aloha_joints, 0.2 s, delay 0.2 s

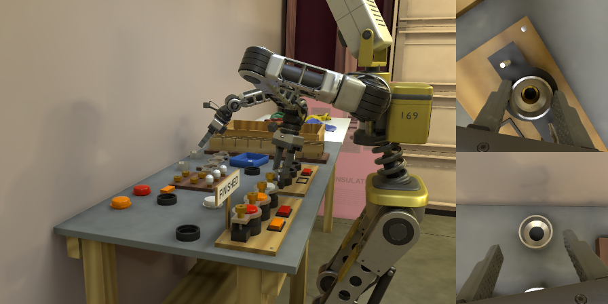R joints 91 35 -108 62 -93 39 19, 685 -244 71, 59 15 -80, 24 -97 0, 70. L joints 108 9 -115 124 -93 74 156, 301 37 60, 17 16 -97, 69 -72 0, 47. Torso joints 410. Base. Camera 65 1339 417, 30 -93 -22, -95 -31 0
[1.888, 0.157, -2.012, 2.164, -1.618, 1.288, 2.727, 0.43, 1.583, 0.614, -1.887, 1.089, -1.619, 0.673, 0.328, 0.64, 0.410, 0.000, 0.000, 0.000]

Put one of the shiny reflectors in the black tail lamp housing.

[1.882, 0.068, -2.039, 2.153, -1.654, 1.331, 2.812, 0.40, 1.583, 0.614, -1.887, 1.090, -1.619, 0.673, 0.328, 0.64, 0.410, 0.000, 0.000, 0.000]
